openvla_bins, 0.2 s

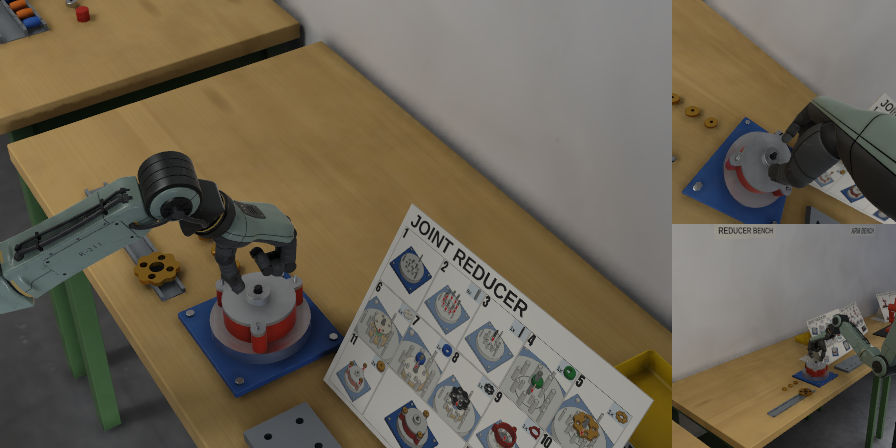R -114 73 1491, 0 75 66, 85 -35 41, 27, tips 20 25 149, 19 88 150, 8 53 89, -13 48 80. Base. Camera 1975, 0 -76 -66

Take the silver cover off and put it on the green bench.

128 130 129 128 128 128 59 128 128 128 128 128 128 128 128 128 128 128 128 128 128 128
